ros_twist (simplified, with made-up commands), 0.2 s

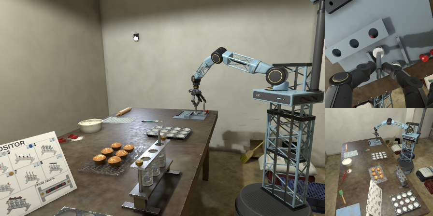R 306 -815 134, 0 0 -100, -94 -35 1, 11, tips 0 -18 177, 30 124 157, 0 16 179, -30 125 157. Base. Camera 1403 1227 566, -32 -93 -20, -94 33 -3

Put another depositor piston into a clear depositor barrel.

twist: {linear: {x: 0.000, y: 0.000, z: 0.000}, angular: {x: 0.00, y: 0.00, z: 0.00}}
gripper: {position: 0.000}
thumb: {thumb_x: 0.000, thumb_y: 0.065, thumb_z: -0.034}
index: {index_x: 0.000, index_y: -0.034, index_z: 0.026}
middle: {middle_x: 0.000, middle_y: -0.109, middle_z: -0.059}
ring: {ring_x: 0.000, ring_y: -0.030, ring_z: 0.027}
cmd_vel: {linear: {x: 0.000, y: 0.000}, angular: {z: 0.00}}
